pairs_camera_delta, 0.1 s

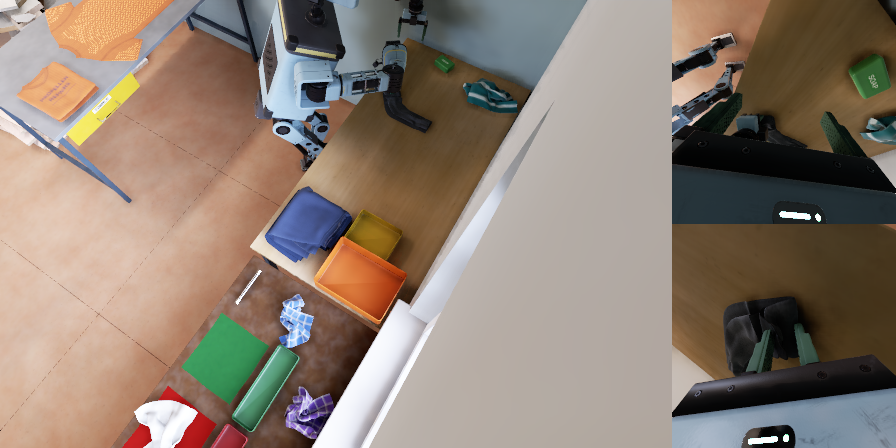R 289 -694 2132, 6 78 62, -5 -62 79, 30. L 377 -946 2068, -2 60 80, 97 19 -11, 110. Base. Camera 1725, -3 -39 -92

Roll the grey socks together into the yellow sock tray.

R: position x=+1 y=+2 z=+0 grip=-5 | L: position x=+0 y=+0 z=+0 | base forward=+0 left=+0 turn_left=+0.0
